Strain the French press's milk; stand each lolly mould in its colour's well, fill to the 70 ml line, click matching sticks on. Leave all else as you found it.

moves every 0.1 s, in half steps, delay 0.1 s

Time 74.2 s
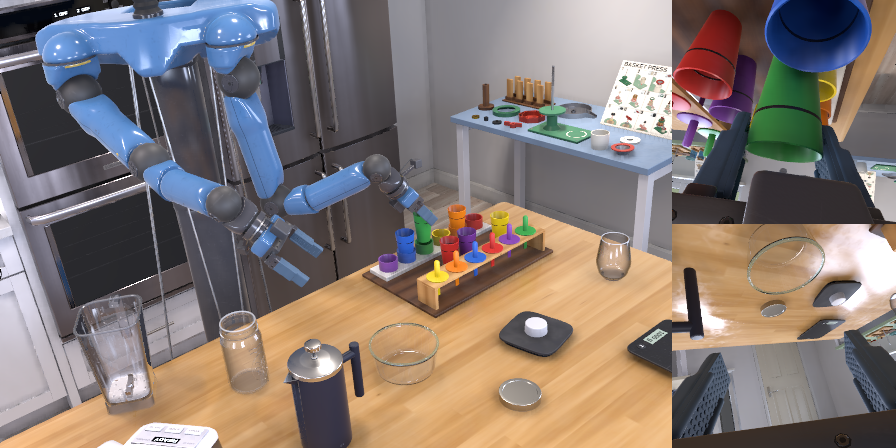C526 R466692584573567487528488595094e370647652 L540727704557579522463500593054e434708712

L499494520
hold
hold
hold
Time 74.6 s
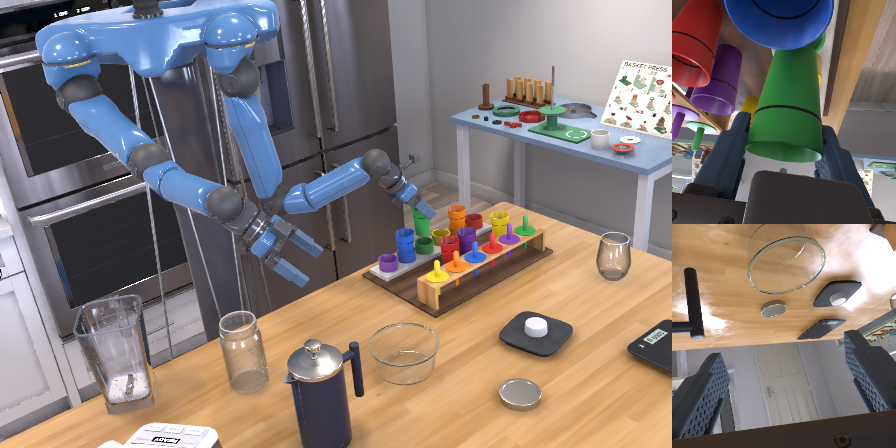C526 R466692584573567487528488595094e370647652 L539726708557579523463500593054e434708713

L500508500
L500518500
L500534500500500498500
L500546500
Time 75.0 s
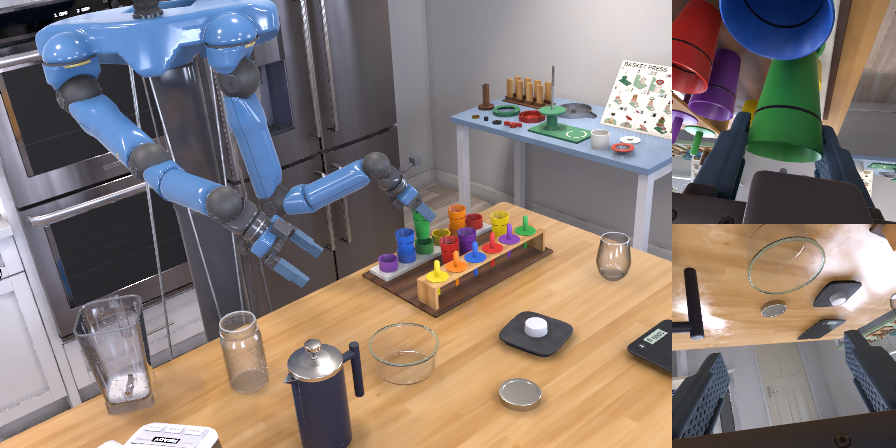C526 R466692584573567487528488595094e370647652 L540729708557579523463500593054e433708713

L500544500
L500536500
L500524500
L500512500498500500514
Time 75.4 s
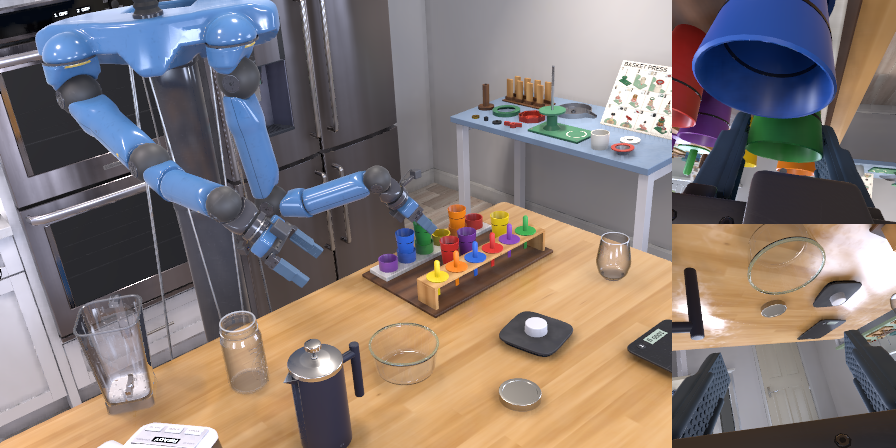C526 R466692584573567487528488595094e370647652 L540738708557579523463500593054e430708714

hold
L500500502500500500500
hold
hold
